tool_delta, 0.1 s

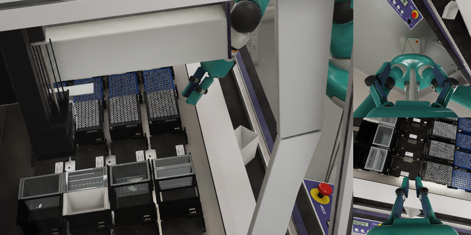R -36 873 1119, -58 80 -14, -35 -8 93, 16. L 393 703 1157, 0 100 0, -79 0 62, 96. Camera 1014, -5 64 76, 100 8 0

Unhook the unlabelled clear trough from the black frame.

R523463532495514513500 L500500500
